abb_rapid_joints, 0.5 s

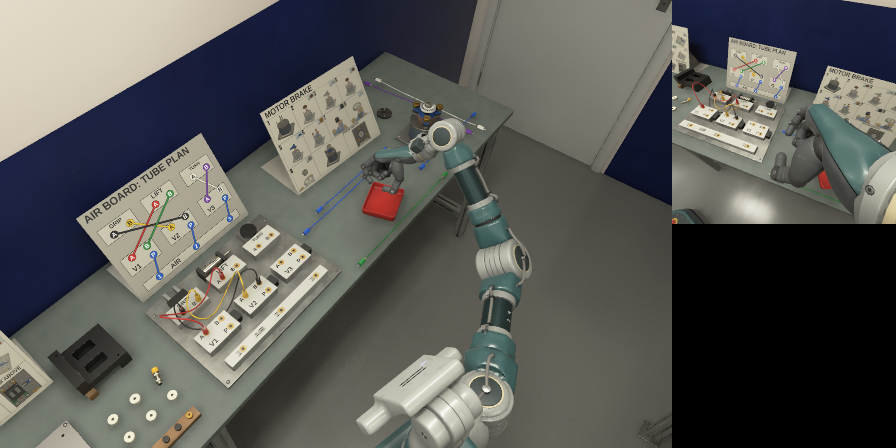R joints 82 57 -40 64 98 -92 3, 597 -351 1154, -13 49 -86, 97 26 0, 17, tips 17 24 106, 17 69 108, 6 44 74, -10 40 66, -22 39 59. Torso joints 654. Base. Camera -30 238 2100, 50 -37 -79, -59 -81 0
MoveAbsJ [81.7,57.2,-40.2,63.8,98.5,-91.8,3.0], vmax, fine, tool0;
g_MoveTo 17.0;
Set_thumb [16.9,24.5,106.2];
Set_index [17.1,69.2,107.7];
Set_middle [6.4,43.7,74.5];
Set_ring [-10.0,40.4,66.3];
Set_little [-21.7,38.8,59.1];
Set_torso [654.1];
Set_base [0.0,0.0,0.0];

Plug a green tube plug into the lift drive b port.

MoveAbsJ [63.9,61.5,-37.7,70.9,101.5,-79.9,-1.8], vmax, fine, tool0;
g_MoveTo 17.4;
Set_thumb [17.4,23.9,107.1];
Set_index [17.1,69.1,107.7];
Set_middle [6.4,44.0,74.3];
Set_ring [-10.0,40.5,66.6];
Set_little [-21.0,39.3,58.5];
Set_base [-0.2,0.1,0.0];
